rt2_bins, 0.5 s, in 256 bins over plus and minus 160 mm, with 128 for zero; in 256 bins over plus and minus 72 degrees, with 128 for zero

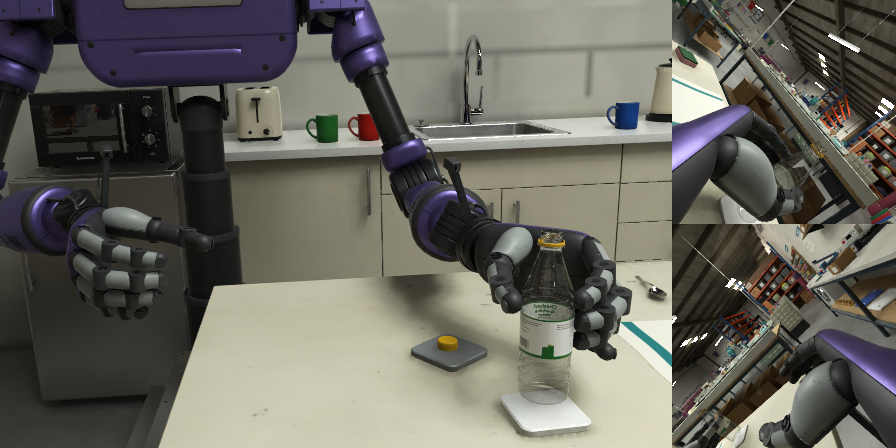R 734 44 171, 39 91 -11, 92 -39 0, 101, tips 26 18 218, 37 145 220, 7 145 219, -22 146 213, -49 149 191. L 976 540 153, 93 -36 -11, -36 -93 -1, 56, tips 27 -37 217, 37 -119 219, 7 -119 219, -22 -118 213, -47 -151 193. Camera 1723 238 454, -97 5 -24, 6 100 -4

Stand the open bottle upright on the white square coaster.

0 128 128 128 128 128 128 102 128 128 128 128 128 128 128 128 128 128 128 128 128 128 128 129 128 114 128 128 128 193 128 128 128 128 128 128 128 128 128 128 128 128 128 128 128
